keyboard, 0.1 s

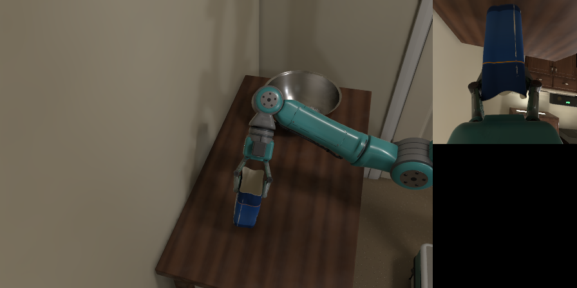R 28 811 640, -23 69 -68, 97 17 -16, 60. Camera 1709, -5 70 71, 100 7 0

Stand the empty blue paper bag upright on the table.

> d1 f4 s19 e1 l2 x10
